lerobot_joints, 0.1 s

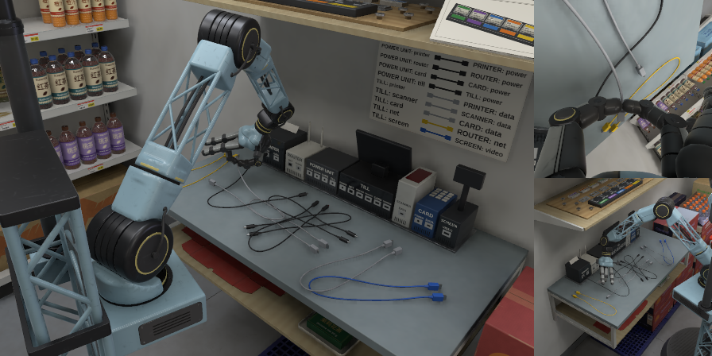R joints -24 40 11 95 32 54 -143, 576 489 77, -33 42 -84, -81 32 49, 0, tips 0 -14 158, 30 125 156, 0 8 160, -30 122 159. Torso joints 456. Base. Camera -126 -818 851, 47 73 -49, 85 -53 2
{"j1.pos": -23.8, "j2.pos": 40.3, "j3.pos": 10.6, "j4.pos": 94.5, "j5.pos": 32.3, "j6.pos": 54.1, "j7.pos": -143.2, "grip.pos": 0, "thumb_x.pos": 0.0, "thumb_y.pos": -13.5, "thumb_z.pos": 158.0, "index_x.pos": 30.3, "index_y.pos": 125.3, "index_z.pos": 155.7, "middle_x.pos": 0.0, "middle_y.pos": 8.5, "middle_z.pos": 160.1, "ring_x.pos": -30.3, "ring_y.pos": 122.2, "ring_z.pos": 159.3, "t1.pos": 455.9, "forward.pos": 0.0, "left.pos": 0.0, "turn_left.pos": 0.0}

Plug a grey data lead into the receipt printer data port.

{"j1.pos": -19.1, "j2.pos": 42.4, "j3.pos": 12.3, "j4.pos": 94.1, "j5.pos": 40.7, "j6.pos": 56.3, "j7.pos": -140.3, "grip.pos": 0, "thumb_x.pos": 0.0, "thumb_y.pos": -5.8, "thumb_z.pos": 153.1, "index_x.pos": 30.3, "index_y.pos": 125.3, "index_z.pos": 155.6, "middle_x.pos": 0.0, "middle_y.pos": -4.5, "middle_z.pos": 152.2, "ring_x.pos": -30.3, "ring_y.pos": 126.1, "ring_z.pos": 155.3, "t1.pos": 456.0, "forward.pos": 0.0, "left.pos": 0.0, "turn_left.pos": 0.0}
